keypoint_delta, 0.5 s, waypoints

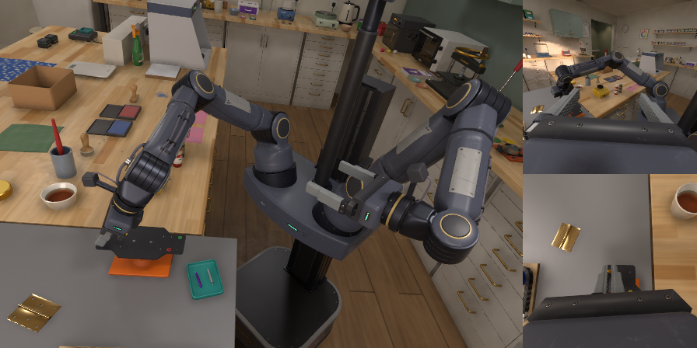R -282 615 524, -50 86 -7, -14 0 99, 5. L 186 361 512, -74 7 67, 67 3 74, 110. Camera 702, 8 59 81, 99 -14 0

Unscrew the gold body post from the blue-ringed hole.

R467500545576501427548501397 L499500500
